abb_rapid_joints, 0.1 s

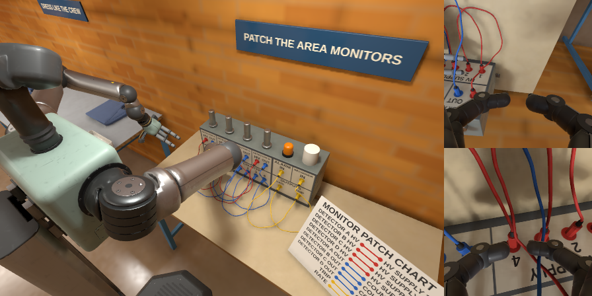R joints 72 5 -122 63 -26 -25 55, 671 12 85, 55 16 -82, -5 99 16, 18, tips 0 -18 129, 23 103 129, 0 17 131, -23 100 132. L joints 103 54 -118 122 -64 -24 69, 520 272 291, 37 4 -93, -10 100 0, 16, tips 0 18 129, 23 -100 131, 0 -16 130, -23 -103 129. Torso joints 929. Base. Camera -28 -597 1071, 56 48 -68, 59 -80 -9
T_ROB_R: MoveAbsJ [72.1,5.5,-122.0,62.6,-25.8,-25.5,55.3], vmax, fine, tool0;
T_ROB_R: g_MoveTo 17.8;
T_ROB_R: Set_thumb [0.0,-18.4,129.1];
T_ROB_R: Set_index [23.0,102.5,129.3];
T_ROB_R: Set_middle [0.0,17.1,130.7];
T_ROB_R: Set_ring [-23.0,99.7,131.7];
T_ROB_L: MoveAbsJ [102.6,54.5,-117.8,122.1,-63.6,-23.9,69.0], vmax, fine, tool0;
T_ROB_L: g_MoveTo 16.5;
T_ROB_L: Set_thumb [0.0,18.0,128.7];
T_ROB_L: Set_index [23.0,-100.2,131.3];
T_ROB_L: Set_middle [0.0,-16.2,130.4];
T_ROB_L: Set_ring [-23.0,-102.5,128.9];
Set_torso [928.7];
Set_base [0.0,0.0,0.0];

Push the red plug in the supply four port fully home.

T_ROB_R: MoveAbsJ [71.0,5.2,-122.1,60.4,-23.9,-23.9,54.4], vmax, fine, tool0;
T_ROB_R: g_MoveTo 17.3;
T_ROB_R: Set_thumb [0.0,-18.1,128.4];
T_ROB_R: Set_index [23.0,102.8,129.0];
T_ROB_R: Set_middle [0.0,16.8,131.2];
T_ROB_R: Set_ring [-23.0,101.7,129.7];
T_ROB_L: g_MoveTo 16.8;
T_ROB_L: Set_thumb [0.0,18.7,129.0];
T_ROB_L: Set_index [23.0,-102.7,129.0];
T_ROB_L: Set_middle [0.0,-16.0,130.7];
T_ROB_L: Set_ring [-23.0,-102.6,128.8];
Set_base [0.0,-0.1,0.0];
